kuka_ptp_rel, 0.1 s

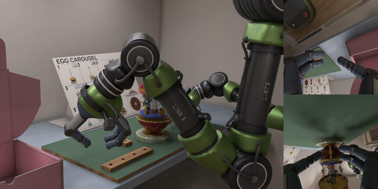R joints 7 -5 114 50 -64 -163, 499 -76 62, 5 85 -52, -100 6 1, 37, tips 0 -28 130, 12 26 130, -12 27 130. L joints 51 -1 145 13 -100 -161, 349 442 145, 28 -20 -94, 57 82 0, 30, tips 0 24 130, 12 -23 130, -12 -23 131. Torso joints 538. Base. Camera -168 923 422, 62 -75 -22, -77 -64 3

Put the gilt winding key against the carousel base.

R: PTP_REL {A1 1.74, A2 0.68, A3 1.22, A4 0.48, A5 -2.44, A6 0.54}
R: GRIP(39.7)
L: GRIP(30.2)
